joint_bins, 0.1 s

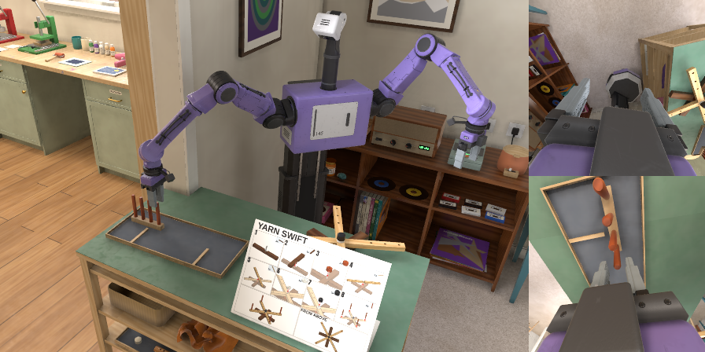R joints 150 45 -72 87 38 -54 55, 167 -728 135, 0 0 -100, -72 70 0, 32. L joints 167 24 -8 104 -4 -71 38, 465 390 302, 0 0 -100, 34 -94 0, 94. Torso joints 804. Base. Camera 1639 -831 1075, -82 29 -50, 32 95 3

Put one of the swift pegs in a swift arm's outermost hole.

126 131 130 126 127 130 127 87 128 128 128 128 128 128 128 255 128 128 128 128
